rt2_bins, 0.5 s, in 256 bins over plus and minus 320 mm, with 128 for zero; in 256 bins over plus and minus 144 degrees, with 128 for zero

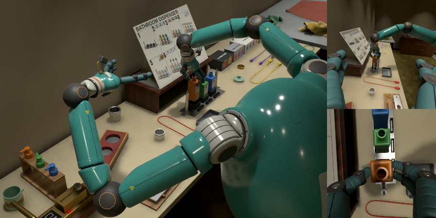R 615 -210 148, 9 -36 -93, -96 -26 1, 37, tips 0 -27 145, 12 27 146, -12 27 146. L 427 259 422, 28 -96 -7, -96 -29 5, 126, tips 0 75 145, 12 -74 147, -12 -74 147. Base. Camera -485 842 969, 66 -52 -54, -62 -78 0

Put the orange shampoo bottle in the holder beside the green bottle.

0 127 127 119 128 128 128 210 128 128 128 128 128 128 128 128 128 128 128 128 128 128 128 0 128 128 128 128 128 128 128 128 128 128 128 128
